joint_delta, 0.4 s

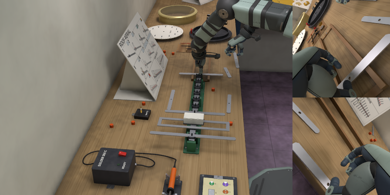R joints 117 32 -15 115 -33 21 -65, 427 -301 826, 0 0 -100, 92 40 0, 16, tips 14 19 90, 14 60 92, 5 37 63, -8 34 55. L joints 101 -9 21 70 -15 -13 -59, 527 -71 832, 0 0 -100, -27 96 0, 17, tips 14 -19 90, 14 -60 91, 5 -36 63, -9 -34 56. Torso joints 766. Base. Camera 58 1465 1638, 39 -77 -51, -90 -42 -5

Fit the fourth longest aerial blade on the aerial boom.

R500500500500500500500501t500500500i500500500m500500500r500500501 L463495493467498503493501t500500500i500500500m500499500r499500500 B500500500
